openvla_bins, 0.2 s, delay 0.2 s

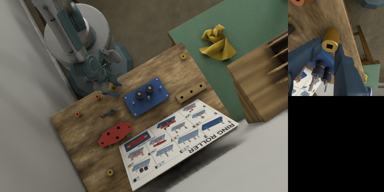R -119 -47 1015, 36 23 90, 16 -97 18, 32. Camera 1033, 0 -18 -98

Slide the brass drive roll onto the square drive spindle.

128 125 112 128 128 128 55
